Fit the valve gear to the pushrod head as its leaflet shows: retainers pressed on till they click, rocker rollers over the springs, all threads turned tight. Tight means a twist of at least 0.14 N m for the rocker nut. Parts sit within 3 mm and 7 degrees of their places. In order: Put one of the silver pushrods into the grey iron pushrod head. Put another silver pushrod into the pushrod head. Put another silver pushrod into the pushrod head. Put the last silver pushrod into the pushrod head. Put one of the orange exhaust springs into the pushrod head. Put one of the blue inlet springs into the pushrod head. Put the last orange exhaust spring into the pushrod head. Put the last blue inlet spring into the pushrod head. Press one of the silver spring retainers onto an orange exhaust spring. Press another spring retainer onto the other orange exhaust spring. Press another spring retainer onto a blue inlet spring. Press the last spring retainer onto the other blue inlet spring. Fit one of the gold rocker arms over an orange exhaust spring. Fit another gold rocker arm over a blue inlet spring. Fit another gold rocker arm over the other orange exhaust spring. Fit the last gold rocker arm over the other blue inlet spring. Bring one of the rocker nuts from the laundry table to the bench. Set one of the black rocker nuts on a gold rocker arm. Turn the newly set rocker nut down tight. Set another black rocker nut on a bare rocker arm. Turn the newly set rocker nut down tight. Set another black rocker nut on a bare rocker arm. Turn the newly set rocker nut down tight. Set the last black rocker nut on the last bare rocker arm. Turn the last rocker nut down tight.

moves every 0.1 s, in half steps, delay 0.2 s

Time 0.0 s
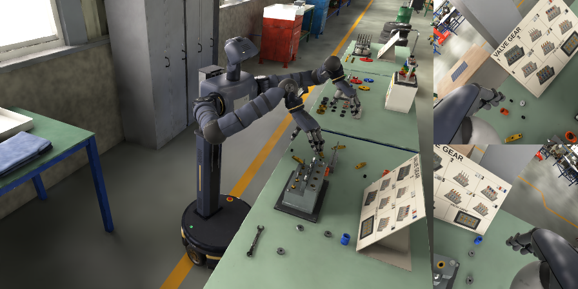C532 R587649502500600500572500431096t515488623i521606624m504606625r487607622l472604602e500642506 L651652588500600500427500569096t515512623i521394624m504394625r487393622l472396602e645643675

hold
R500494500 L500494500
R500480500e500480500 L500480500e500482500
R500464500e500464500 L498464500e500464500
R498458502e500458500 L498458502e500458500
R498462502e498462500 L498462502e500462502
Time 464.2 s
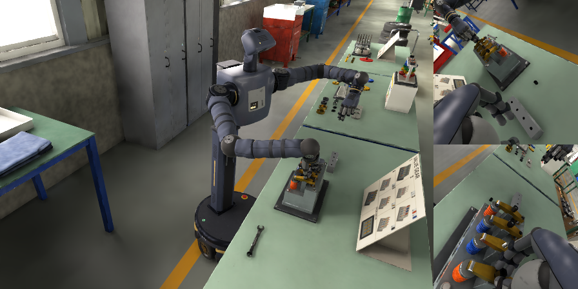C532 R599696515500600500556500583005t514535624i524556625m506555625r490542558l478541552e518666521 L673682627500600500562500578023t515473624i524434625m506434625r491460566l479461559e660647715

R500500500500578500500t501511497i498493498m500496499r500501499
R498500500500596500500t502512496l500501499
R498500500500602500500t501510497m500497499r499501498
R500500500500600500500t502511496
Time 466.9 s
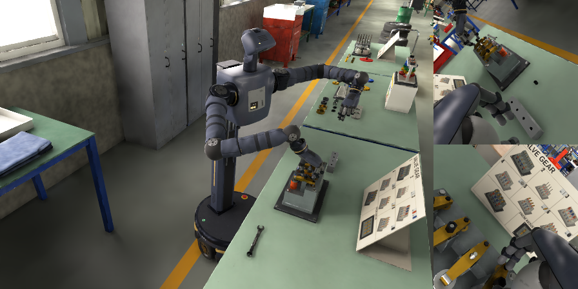C532 R602696515500600500599500483029t513523625i524567626m506566625r490541565l478540558e501671521 L673682627500600500562500578023t515473624i524434625m506434625r491460566l479461559e660647715

R519500496t501510499
R514500488500500500500t500511498
R508500481t497511498
R499500478
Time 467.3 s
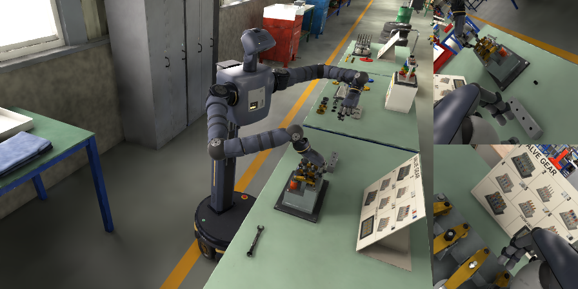C532 R605696516500600500599500483027t519524625i524567626m506566625r490540566l479539560e504671521 L673682628500600500562500578023t515473624i524434625m506434625r491460566l479461559e660647715

R490502481t495502500
R487502488t497499500
R484500496t498496501
R484500502t499494501
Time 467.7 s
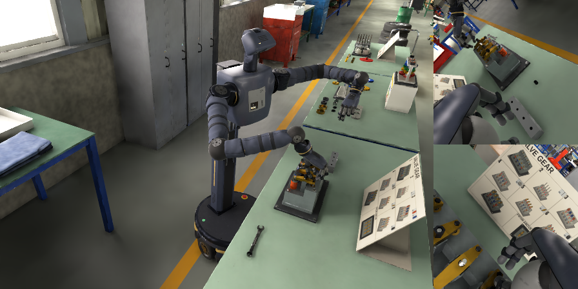C532 R605696512500600500599500483016t515535623i524567626m506566625r490540566l479539560e505670521 L673682627500600500562500578023t515473624i524434625m506434625r491460566l479461559e660647715

R485500506t500493502
R488502513t502492502
R492502517t503491502
R498500520t505492501
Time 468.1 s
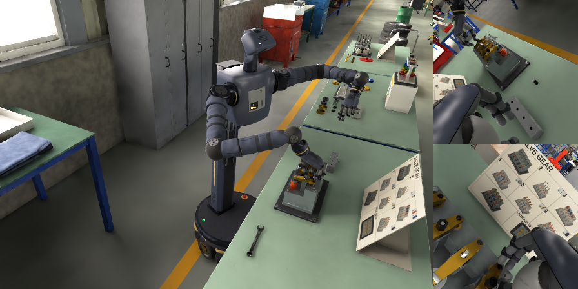C532 R602696512500600500599500483019t511533623i524567626m506566625r490540566l479539560e502670521 L673682627500600500562500578023t515473624i524434625m506434625r491460566l479461559e660647715

R506498521t506496501
R514498516t506499500
R517500506t503501500
R516500498t502503500
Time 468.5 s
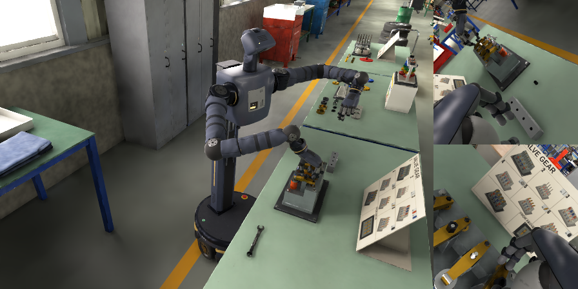C532 R602696516500600500599500483029t515523625i524567626m506566625r490540566l479539560e501671521 L673682627500600500562500578023t515473624i524434625m506434625r491460566l479461559e660647715

R515500492t499504500
R510500487t498505499
R506500485t496506499
R500502480t494506499
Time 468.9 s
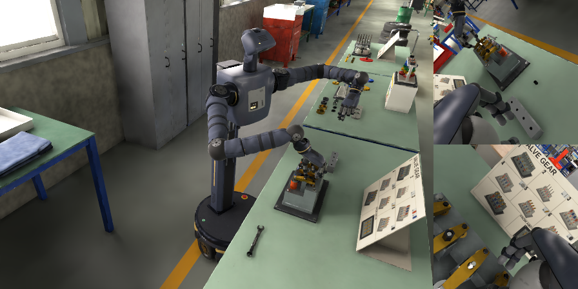C532 R605696516500600500599500483029t520522625i524567626m506566625r490540566l479539560e505671521 L673682627500600500562500578023t515473624i524434625m506434625r491460566l479461559e660647715

R492502479t492505499
R484502480t490502499
R479502487t491497500
R478502497t494494501
